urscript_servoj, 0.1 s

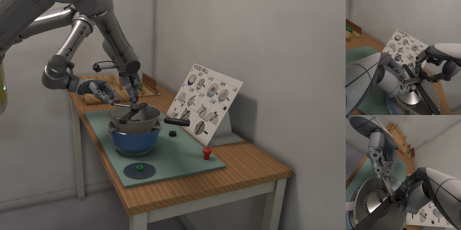R joints 127 69 -146 121 -27 3 110, 559 -164 221, 29 -7 -95, 33 94 3, 27, tips 15 29 134, 26 73 136, 6 73 135, -11 46 60. L joints 110 16 -99 126 -145 99 22, 497 -112 198, 55 -67 -50, -78 -63 0, 7, tips 16 -34 134, 17 -67 135, 7 -47 80, -11 -43 71. Torso joints 743. Base. Camera 220 -1248 560, 40 85 -34, 91 -41 4
servoj([2.2159, 1.2070, -2.5425, 2.1039, -0.4773, 0.0580, 1.9232]) # right
rq_move(187) # right
set_thumb([0.015, 0.029, 0.134]) # right
set_index([0.026, 0.073, 0.136]) # right
set_middle([0.006, 0.073, 0.135]) # right
set_ring([-0.011, 0.046, 0.060]) # right
servoj([1.9257, 0.2826, -1.7258, 2.1963, -2.5234, 1.7213, 0.3893]) # left
rq_move(237) # left
set_thumb([0.016, -0.034, 0.134]) # left
set_index([0.017, -0.067, 0.135]) # left
set_middle([0.007, -0.047, 0.080]) # left
set_ring([-0.011, -0.043, 0.071]) # left
set_torso([0.743])
set_base([0.000, 0.000, 0.0000])

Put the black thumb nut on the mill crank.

servoj([1.9628, 1.3078, -2.2093, 1.9770, -0.5808, 0.3791, 1.7661]) # right
set_thumb([0.015, 0.030, 0.134]) # right
servoj([1.9268, 0.2833, -1.7246, 2.1954, -2.5218, 1.7200, 0.3878]) # left
rq_move(239) # left
set_index([0.017, -0.067, 0.136]) # left
set_ring([-0.011, -0.043, 0.072]) # left
set_base([0.000, 0.000, -0.0001])
